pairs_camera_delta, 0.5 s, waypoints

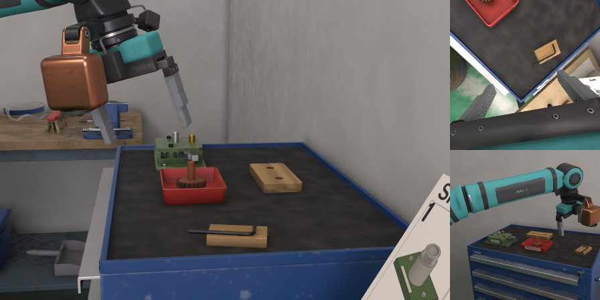R -111 -33 810, 29 92 28, 92 -18 -36, 110. Camera 1277, 1 -97 -23

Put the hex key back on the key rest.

done
